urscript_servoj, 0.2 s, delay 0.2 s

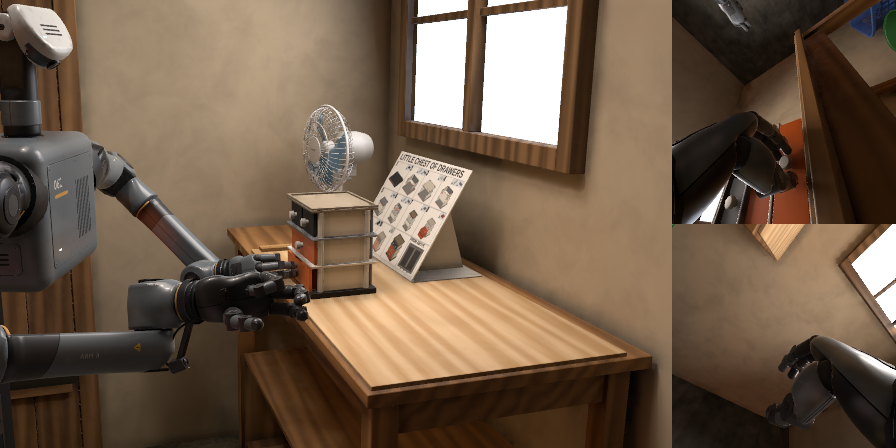R joints -1 73 -33 128 -52 -72 21, 518 -356 939, 52 -84 12, 83 53 15, 50, tips 17 14 124, 27 80 125, 6 80 125, -13 40 67. L joints -17 81 -29 105 -111 -54 106, 491 352 796, 95 31 0, -28 87 -40, 25, tips 17 -26 124, 25 -67 124, 6 -67 125, -13 -40 66. Torso joints 517. Base. Camera 590 -1274 1262, 0 98 -21, 100 0 1
servoj([-0.0177, 1.2685, -0.5790, 2.2384, -0.9041, -1.2597, 0.3651]) # right
rq_move(123) # right
set_thumb([0.017, 0.014, 0.124]) # right
set_index([0.027, 0.080, 0.125]) # right
set_middle([0.006, 0.080, 0.125]) # right
set_ring([-0.013, 0.040, 0.067]) # right
servoj([-0.2987, 1.4103, -0.5060, 1.8247, -1.9390, -0.9450, 1.8587]) # left
rq_move(189) # left
set_thumb([0.017, -0.026, 0.124]) # left
set_index([0.025, -0.067, 0.124]) # left
set_middle([0.006, -0.067, 0.125]) # left
set_ring([-0.013, -0.040, 0.066]) # left
set_torso([0.517])
set_base([0.000, 0.000, 0.0000])

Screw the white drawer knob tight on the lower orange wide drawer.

servoj([-0.0231, 1.2727, -0.5757, 2.2392, -0.9056, -1.2593, 0.3699]) # right
rq_move(122) # right
servoj([-0.2012, 1.0273, -0.5708, 1.6373, -1.9037, -1.3218, 2.4226]) # left
set_index([0.025, -0.068, 0.124]) # left
set_middle([0.006, -0.068, 0.125]) # left
